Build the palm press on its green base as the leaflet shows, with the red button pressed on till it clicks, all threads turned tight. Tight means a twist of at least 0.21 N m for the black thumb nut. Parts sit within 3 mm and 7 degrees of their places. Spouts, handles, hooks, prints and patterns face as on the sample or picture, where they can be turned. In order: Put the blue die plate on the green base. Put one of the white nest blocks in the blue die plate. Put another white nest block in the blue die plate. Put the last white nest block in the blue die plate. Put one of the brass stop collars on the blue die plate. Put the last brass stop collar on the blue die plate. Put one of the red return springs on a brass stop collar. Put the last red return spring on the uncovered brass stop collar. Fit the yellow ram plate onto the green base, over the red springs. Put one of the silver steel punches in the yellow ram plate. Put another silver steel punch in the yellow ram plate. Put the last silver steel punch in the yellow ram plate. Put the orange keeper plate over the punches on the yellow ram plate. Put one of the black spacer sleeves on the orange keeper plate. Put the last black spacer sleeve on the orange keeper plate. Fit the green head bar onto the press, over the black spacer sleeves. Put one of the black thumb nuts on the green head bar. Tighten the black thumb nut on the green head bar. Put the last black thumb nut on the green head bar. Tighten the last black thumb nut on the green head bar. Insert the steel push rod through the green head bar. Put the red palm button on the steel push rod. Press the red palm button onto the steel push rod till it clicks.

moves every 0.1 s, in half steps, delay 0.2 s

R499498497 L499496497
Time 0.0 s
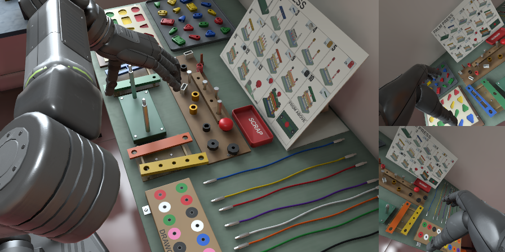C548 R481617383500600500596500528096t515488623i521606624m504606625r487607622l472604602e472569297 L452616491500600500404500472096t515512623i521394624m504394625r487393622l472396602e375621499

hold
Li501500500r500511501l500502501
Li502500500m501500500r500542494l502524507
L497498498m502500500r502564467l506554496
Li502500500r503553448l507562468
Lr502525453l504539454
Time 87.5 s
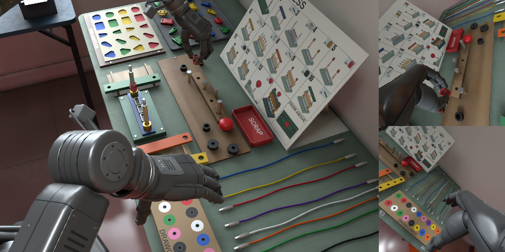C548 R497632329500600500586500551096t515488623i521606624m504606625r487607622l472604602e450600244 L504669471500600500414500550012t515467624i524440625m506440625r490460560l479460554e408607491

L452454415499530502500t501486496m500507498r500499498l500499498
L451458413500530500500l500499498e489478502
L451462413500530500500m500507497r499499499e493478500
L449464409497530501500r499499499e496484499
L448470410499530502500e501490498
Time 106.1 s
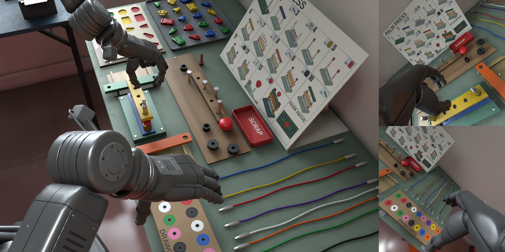C548 R497632329500600500586500551096t515488623i521606624m504606625r487607622l472604602e450601244 L480662437500600499405500469036t515479625i524428626m506428625r490460566l479461559e408589488

L590514531501526498500e534514487
L592520529501528498500e540516481
L589528530501526498500
L587532529501526498500
L575536525501524498500
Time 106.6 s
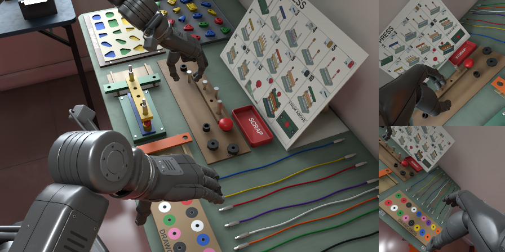C548 R497632329500600500586500551096t515488623i521606624m504606625r487607622l472604602e450600244 L505666445500600499400500491036t515479625i524428626m506428625r490460566l479461559e417592484

L563536522501520498500
L541534514501512498500
L521526508
L508514503500502500500
hold
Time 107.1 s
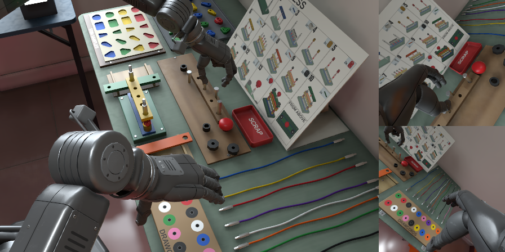C548 R497632329500600500586500551096t515488623i521606624m504606625r487607622l472604602e450600244 L520675449500600500400500506036t515479625i524428626m506428625r490460566l479461559e426601479

hold
hold
hold
L497510501t500494500i500506500m500505500e503496495
L497520501e502504497
L497522501t500498500i500502500m500502500e504512498
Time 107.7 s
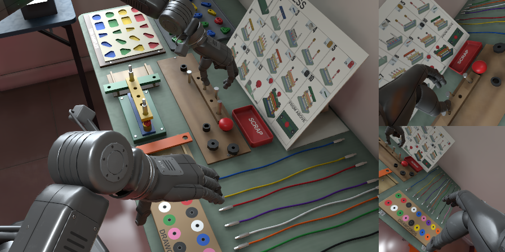C548 R497632329500600500586500551096t515488623i521606624m504606625r487607622l472604602e450600244 L521676449500600500400500507035t515479625i524428626m506428625r490460566l479461559e427602478

L497522501t501493498i499504499m500504499r500500499
L497512501t500499500i500501500m500501500r500499500
Li500501500
Lr500500501
hold
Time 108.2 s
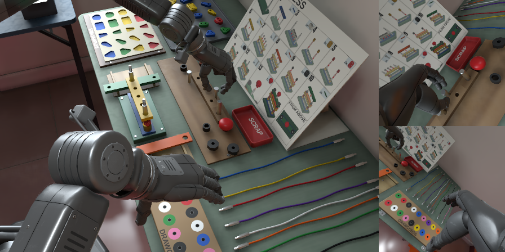C548 R497632329500600500586500551096t515488623i521606624m504606625r487607622l472604602e450600244 L520681450500600500400500507023t515473624i524434626m506434625r490459566l479461559e428604478

Lt500497500i500503500m500503500
Lt500494500i500506500m500505500
Lm500505500
Lt500495500i500506500m500505500
Lt500495500i500506500m500505500
Lt500495500i500506500m500505500
Lt500495500i500506500m500505500
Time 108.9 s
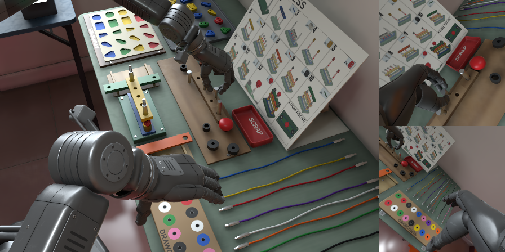C548 R497632329500600500586500551096t515488623i521606624m504606625r487607622l472604602e450600244 L520681450500600500400500507011t515467625i524441626m506440625r490460566l479461559e428604478

Lt500496499i499502499m500501499
Lt501491497i499504498m500503498r500500498l500500499
Lt501485494i498506497m499506496r500500497l501500497
Lt502485494
L500484500t501485495i498508497m499508497r500500497
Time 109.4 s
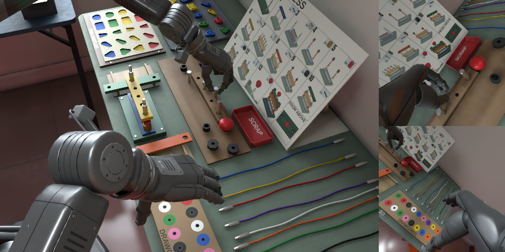C548 R497632329500600500586500551096t515488623i521606624m504606625r487607622l472604602e450600244 L520681450500600500400500507006t515464625i524444626m507442625r490460565l478461559e428604478

L496468499t501487496r500500497l501500498
L482446497501504498500l500500498
L466434496500506500500r500500497l500500498
L444434493500512500500r500500497l500500498e453462529
L425444489500516500500e439466535
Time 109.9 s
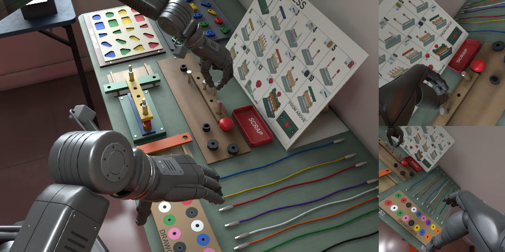C548 R497632329500600500586500551096t515488623i521606624m504606625r487607622l472604602e450600244 L518673449500600501400500508004t515463624i524445625m506442625r490460561l479460555e423599481

L411456487500518500500r500499497l500499498e432476538
L407464487499518502500e428484537
L403474486499518502500e429496536
L403476486499518502500m500508496r499499499l500499499e422498531
L399484484499518502500
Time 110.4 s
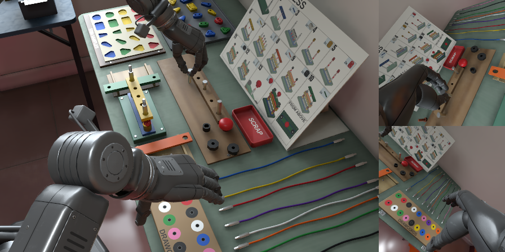C548 R497632329500600500586500551096t515488623i521606624m504606625r487607622l472604602e450600244 L497660446501600501403500523004t515463624i524445625m506442625r491459557l479460552e405593491

L404490484499518502500
L410496486499516502500t501486495r500498499l500499499
L420506489499512502500
L441512491500508500500e457516509
L465516495e479508502
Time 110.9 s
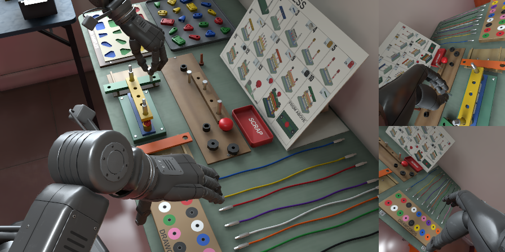C548 R497632329500600500586500551096t515488623i521606624m504606625r487607622l472604602e450601244 L472658442501600500407501538004t515463624i524445625m506442625r490458556l478458551e385597497

L485510497
hold
L498498499501500503500
hold
hold
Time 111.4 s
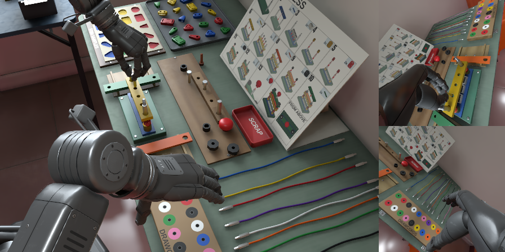C548 R497632329500600500586500551096t515488623i521606624m504606625r487607622l472604602e450600244 L466661441501600500408500540004t515463624i524445625m506442625r490457556l478458551e382598498

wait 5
L498500499
hold
L498498499
hold
hold
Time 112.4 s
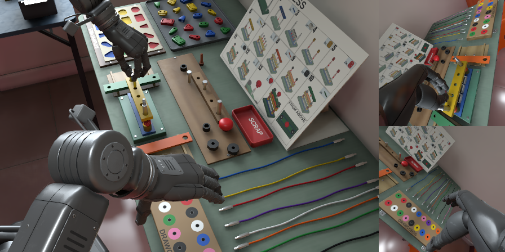C548 R497632329500600500586500551096t515488623i521606624m504606625r487607622l472604602e450600244 L466661441500600500408499540004t515463624i524445625m506442625r490457556l478458551e382598498

L498500499499500497500
L496502499
L496508499499500497500
L498512499
L498508499
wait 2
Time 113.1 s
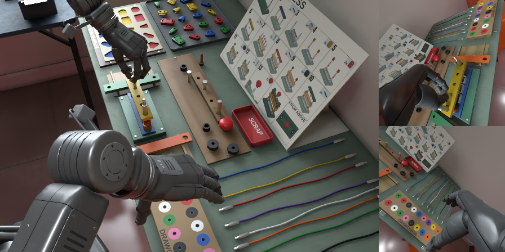C548 R497632329500600500586500551096t515488623i521606624m504606625r487607622l472604602e450600244 L465663441501600500408501540004t515463624i524445625m506442625r490457556l478458551e382599498

L499502502
L499506502
L498514499
L498520499
L498524499
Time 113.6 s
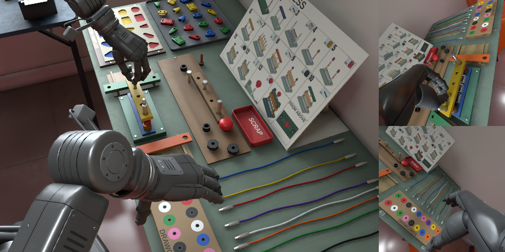C548 R497632329500600500586500551096t515488623i521606624m504606625r487607622l472604602e450600244 L465665441502600500408501540004t515463624i524445625m506442625r490457556l478458551e382600498

L498522499
L497514501
hold
hold
hold
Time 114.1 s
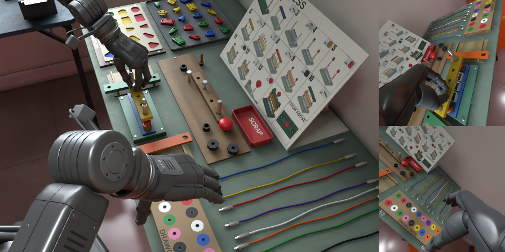C548 R497632329500600500586500551096t515488623i521606624m504606625r487607622l472604602e450600244 L465670441502600500408501540004t515463624i524445625m506442625r490457556l478458551e383602498

Lt500493498i499504499m500504498
Lt500501500i500501500m500501500
Li500499500m500499500
Lt500502500i500498500m500499500
Lt500502500i500497500m500498500
Lt500503500i500497500m500497500
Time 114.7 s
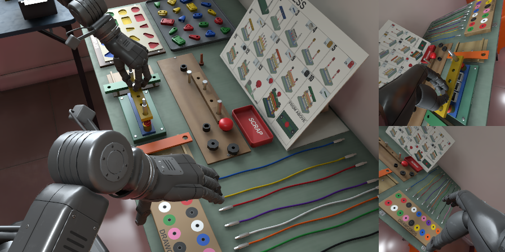C548 R497632329500600500586500551096t515488623i521606624m504606625r487607622l472604602e450600244 L465670441501600500408501540007t515465624i524444626m506441626r490457556l478458551e383602498

Lt500509500i500489499m500492499r500501504l501502502
Lt500510500l500501503
Lt500510500i500493500m500496500r500502507l501502506
Lt500507500r500500504l500501503
L498490499r500499503
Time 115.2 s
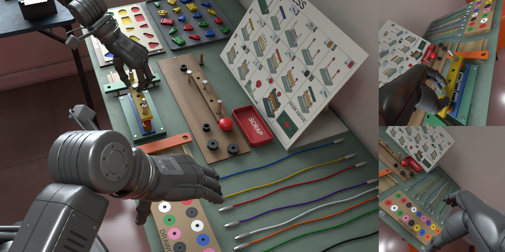C548 R497632329500600500586500551096t515488623i521606624m504606625r487607622l472604602e450600244 L465670441501600500408501540026t515474624i524433625m506433625r490458560l478459554e383602498

L498476499t500499500i500501500r500500502l501501503
L502452501t500496500l501501503
L505430503500498500500
L520426516500496500500r500501501l500500502
L543438532500494500500r500501501
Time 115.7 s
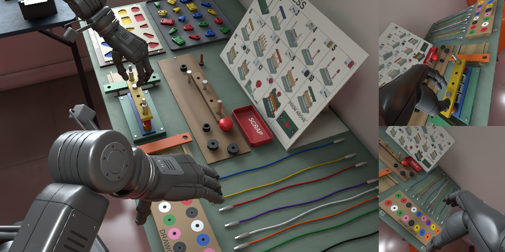C548 R497632330500600500586500551096t515488623i521606624m504606625r487607622l472604602e450600244 L466661442502600500408501539026t515474624i524434625m506433625r490459564l479461559e381599498

L563460546499492502500t500499500
L578484556499490502500r500500501
L578508559500490500500e550492488
L578524559500490500500e551498489
L573538556503490499500e554508486
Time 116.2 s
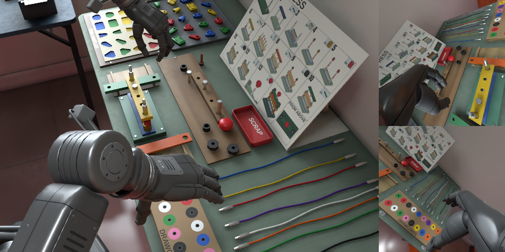C548 R497632330500600500586500551096t515488623i521606624m504606625r487607622l472604602e450600244 L483653454500600499405501532024t515473624i524434625m506433625r490460566l479461560e390596496

L567550551501490498500e556514486
L557564544501492498500
L543574532501492498500
L524570519
L507552507
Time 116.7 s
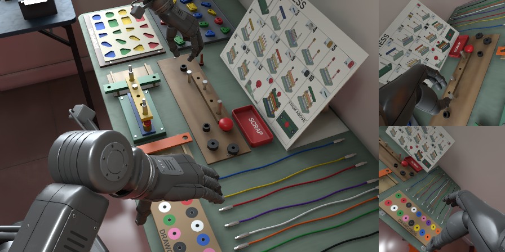C548 R497632329500600500586500551096t515488623i521606624m504606625r487607622l472604602e450600244 L500668467500600500403500525024t515473624i524434625m506433625r490459566l479461560e404600493

L499528502
L498510499
hold
hold
hold
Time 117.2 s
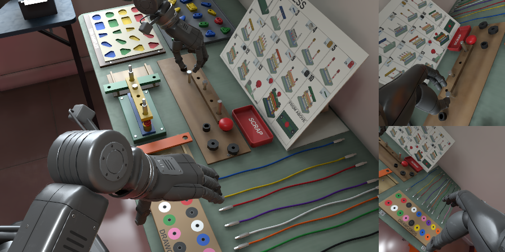C548 R497632329500600500586500551096t515488623i521606624m504606625r487607622l472604602e450600244 L502676468501600500403500524024t515473624i524434625m506433625r490459566l479461560e406604492

hold
L497508501
L497518501
L497522501
L498520499e507504497
L498512499e508496496
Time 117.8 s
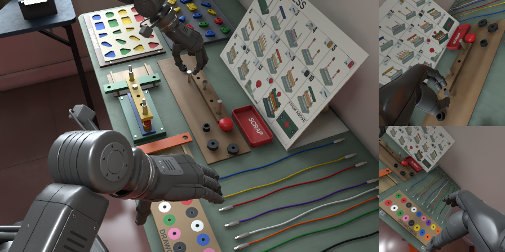C548 R497632329500600500586500551096t515488623i521606624m504606625r487607622l472604602e450600244 L502679468501600500403500524024t515473624i524434625m506433625r490459566l479461560e406606492

Le504498498
L497496501
hold
hold
hold
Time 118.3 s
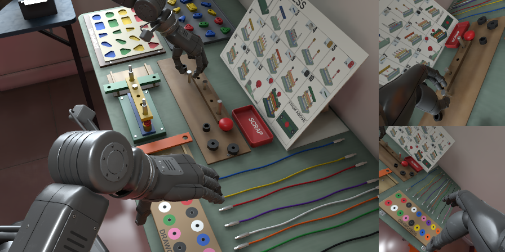C548 R497632330500600500586500551096t515488623i521606624m504606625r487607622l472604602e450600244 L501681468501600500403500524024t515473624i524434625m506433625r490459566l479461560e407605492

Lt500496500i500505500m501505500
hold
Lt500496500i500505500m500505500
Lt500497500i500505500m500506500
Lt500497500i500505500m500506500
Lt500497500i500505500m500506500
Lt500496500i500505500m500506500
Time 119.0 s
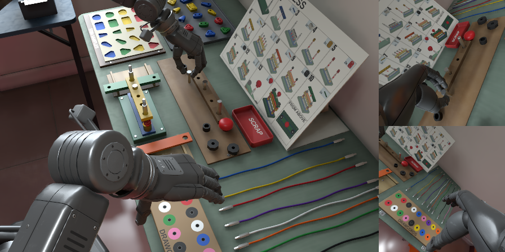C548 R497632329500600500586500551096t515488623i521606624m504606625r487607622l472604602e450600244 L501681468501600500403500524012t515468624i524440625m506440626r490459566l479461560e407605492

Lt500501500i500505500m500501499
Lt500499500i499501500m500502499
Lt500493498i499502499m500504498r500500499l500500499
Lt501487496i498503498m499506498r500500497l500500497
Li499504498m499505498l501500497
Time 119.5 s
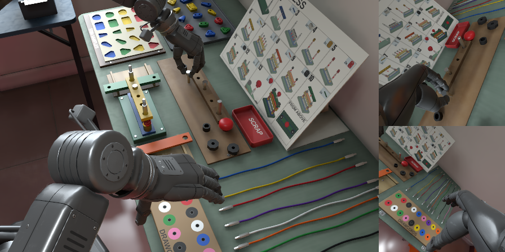C548 R497632329500600500586500551096t515488623i521606624m504606625r487607622l472604602e450600244 L501681468501600500403501524008t515468625i524445626m507444625r490459566l479461560e407605492

L498492499t501489497i499505498m499505498r500500497
L497478498i499506498r500500497l501499497
L486460488
L473446472r500500497
L458442456t500491497r500500497l500500498
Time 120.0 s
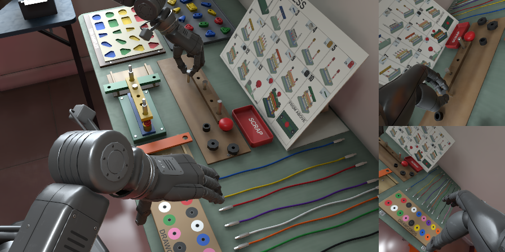C548 R497632330500600500586500551096t515488623i521606624m504606625r487607622l472604602e450600244 L501678467500600500403500524005t515465624i524444625m506445626r490459561l479461556e405604492

L447444446
L440452439t500488496i498507497m500506497r500499497l500500498e465472508
L438458435t501487496i498508497m500507497l500499498e472476505
L436466434t501486496e473484503
L435470433499500502500r499499499e476486503
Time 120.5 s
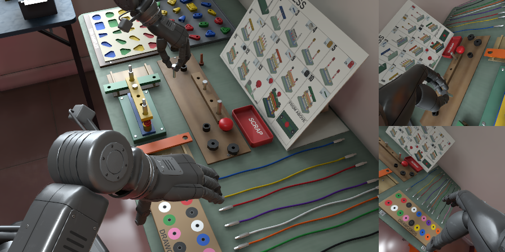C548 R497632329500600500586500551096t515488623i521606624m504606625r487607622l472604602e450600244 L488664454501600500403501524005t515465624i524445625m506445625r491459558l479460553e396596495

L435478433l500499499e482486502
L440486436r499499499
L450496449
L467508467
L483510483t500489496i499507497m500506497r500499500
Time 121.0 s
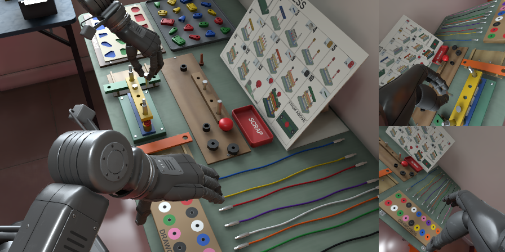C548 R497632329500600500586500551096t515488623i521606624m504606625r487607622l472604602e450600244 L472659437501600500403501524005t515465624i524445625m506446626r490458556l478459551e391594495

Lt500491497i499506498m500505498
hold
hold
hold
hold
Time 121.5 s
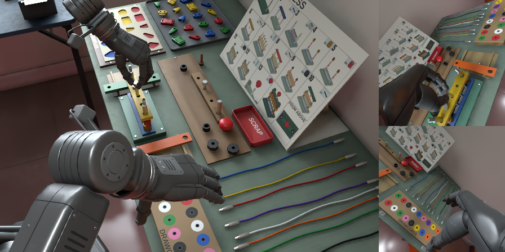C548 R497632329500600500586500551096t515488623i521606624m504606625r487607622l472604602e450600244 L469660433500600500403500524005t515466624i524445625m506445626r490457556l478458551e392595495

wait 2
L497500501502500497500
L499502502503500495500
L499506502
L497506501501500498500
L498508499
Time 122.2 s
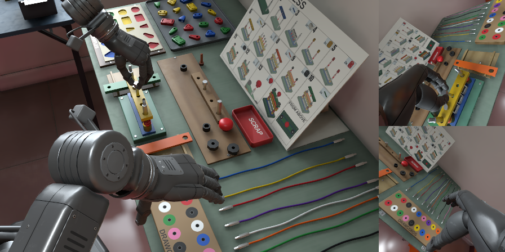C548 R497632329500600500586500551096t515488623i521606624m504606625r487607622l472604602e450600244 L469661434502600501403502524005t515466624i524445625m506445626r490457556l478458551e392595496

L498508499
hold
hold
hold
L499502502
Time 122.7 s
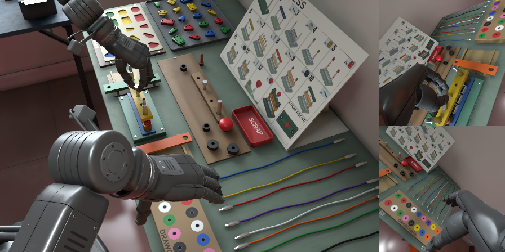C548 R497632329500600500586500551096t515488623i521606624m504606625r487607622l472604602e450600244 L469663434502600502403502524005t515466624i524445625m506445626r490457556l478458551e392596496

L499508502
L498514499
L498520499
L498524499
L497520501
L497512501
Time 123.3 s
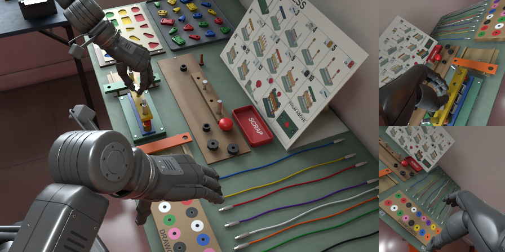C548 R497632329500600500586500551096t515488623i521606624m504606625r487607622l472604602e450600244 L469667434502600502403502524005t515466624i524445625m506445626r490457556l478458551e393598496

hold
Lt501489497
Lm499506497
Lt501491498i499504499m500504498
Lt500497499i500502499m500501499
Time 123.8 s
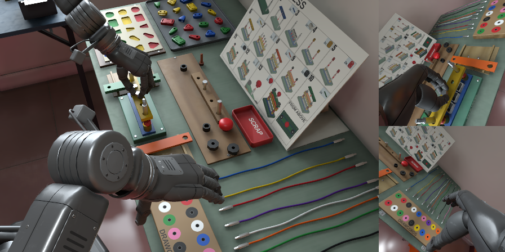C548 R497632329500600500586500551096t515488623i521606624m504606625r487607622l472604602e450600244 L469670434502600502403502524005t515466624i524445625m506446626r490457556l478458551e394599496

Lt500501500i500499500m500499500
Lt500502500i500499500m500499500
Lt500502500i500498500m500498500
Lt500503500i500498500m500498500
Lt500507500i500492500m500493500r500501501l500501501
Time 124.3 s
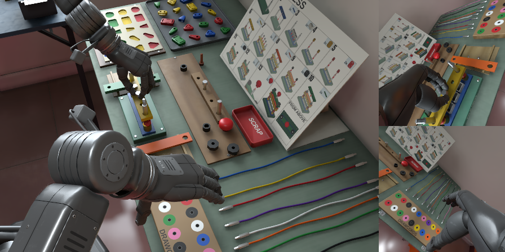C548 R497632329500600500586500551096t515488623i521606624m504606625r487607622l472604602e450600244 L469670434502600502403502524008t515467624i524443626m506444626r490457556l478458551e394599496

Lt500510500i499489499m500488499r500500503l501502503
Lt500510500i500489499m500491499r500501504l501502505
Lt500504500i499491499r500502507
L498496499t500498500i500498500
L502484501t500496500i500502501m500501500r500501504l500500502
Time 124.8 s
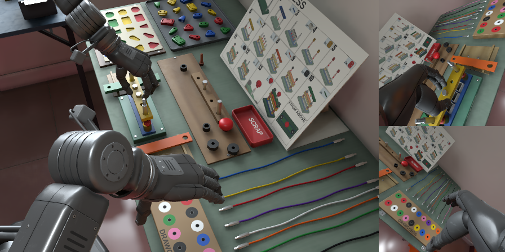C548 R497632329500600500586500551096t515488623i521606624m504606625r487607622l472604602e450600244 L469670434502600502403502524030t515477624i524431624m506433625r490459561l479461555e394599496

L507472505i500504501r500500502
L529468515t500498500r500500502l500500502e508478496
L551470528e515472489
L570482539499500502500l500500502
L580498543
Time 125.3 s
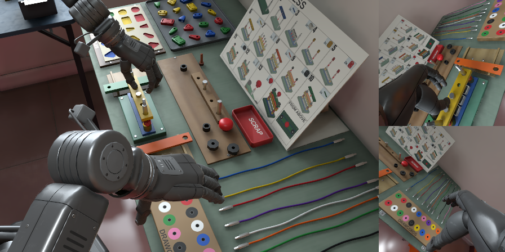C548 R497632329500600500586500551096t515488623i521606624m504606625r487607622l472604602e450600244 L475664437503600502403502524024t515473624i524434625m506434625r490460565l478461558e395595495

L586506545
L585514547500500500500l501500501
L581520544e554510479
L580524543500500500500e555518477
L574530541e552526478
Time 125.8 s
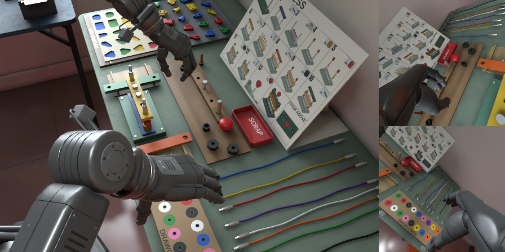C548 R497632329500600500586500551096t515488623i521606624m504606625r487607622l472604602e450601244 L498667449501600501403500524024t515473624i524434625m506434625r490460566l479461560e408596490

L563534536498500499500e546530479
L542532524
L524524514
L508514506
hold
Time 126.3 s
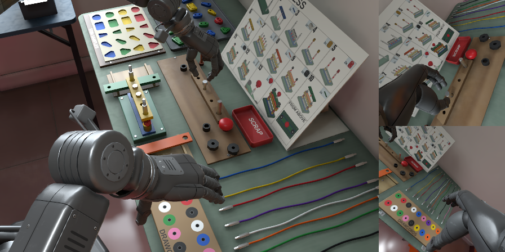C548 R497632329500600500586500551096t515488623i521606624m504606625r487607622l472604602e450600244 L512675457500600500403500524024t515473624i524434625m506434625r490460566l479461560e418603485

hold
hold
hold
L497508501
L496518499
L496524499
